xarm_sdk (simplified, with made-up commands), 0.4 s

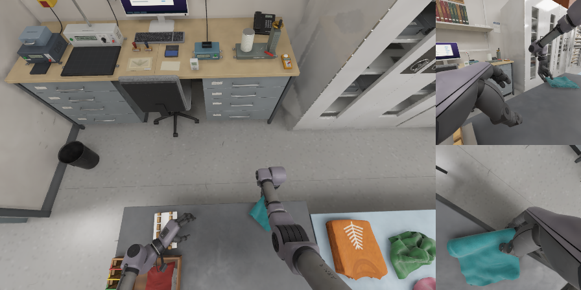R 310 -268 804, -82 3 -58, 57 -2 -82, 27, tips 19 34 125, 24 86 129, 5 67 126, -11 40 66, -27 38 59. L 198 129 900, 13 -68 -72, -88 26 -41, 73, tips 15 -3 124, 24 -91 126, 5 -91 126, -11 -40 66, -27 -37 60. Base. Camera 220 -2 1775, 41 -1 -91, -3 -100 0
right.set_servo_cartesian([310.0, -267.7, 804.2, -125.1, 0.3, 88.0])
right.set_gripper_position(239)
right.move_thumb(19.3, 34.4, 125.2)
right.move_index(23.9, 85.7, 129.0)
right.move_middle(5.0, 67.1, 125.6)
right.move_ring(-11.3, 40.4, 65.7)
right.move_little(-27.0, 37.6, 59.4)
left.set_servo_cartesian([197.8, 128.6, 900.4, -150.4, -34.3, -124.2])
left.set_gripper_position(645)
left.move_thumb(15.4, -3.0, 124.3)
left.move_index(24.5, -90.8, 125.8)
left.move_middle(5.0, -90.9, 125.6)
left.move_ring(-11.3, -39.8, 65.9)
left.move_little(-27.0, -37.4, 59.5)
base.move(0.0, 0.0, 0.0)

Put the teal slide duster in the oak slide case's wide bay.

right.set_servo_cartesian([310.2, -266.7, 805.3, -129.1, 0.3, 88.0])
right.set_gripper_position(233)
right.move_thumb(19.4, 34.6, 125.1)
right.move_index(23.8, 85.2, 129.2)
right.move_middle(5.0, 65.7, 125.4)
right.move_ring(-11.5, 40.7, 66.1)
right.move_little(-27.3, 37.5, 59.5)
left.set_servo_cartesian([197.4, 128.6, 900.4, -150.4, -34.3, -124.2])
left.set_gripper_position(650)
left.move_thumb(14.5, -2.9, 124.3)
left.move_index(24.6, -91.0, 125.7)
left.move_middle(5.0, -90.3, 125.5)
left.move_ring(-11.4, -39.8, 66.0)
left.move_little(-27.3, -37.3, 59.6)
